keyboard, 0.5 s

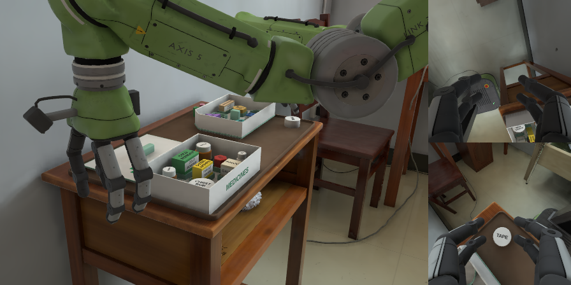R 230 331 1140, 59 78 19, 29 1 -96, 50, tips 18 -33 147, 18 33 146, -18 33 146, -18 -33 146. L -132 275 495, 0 100 0, -65 0 76, 64, tips 18 40 147, 18 -40 147, -18 -40 146, -18 40 146. Base. Camera 405, 1 37 93, 100 -2 0

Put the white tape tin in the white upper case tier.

R> d5 f11 s2 l1
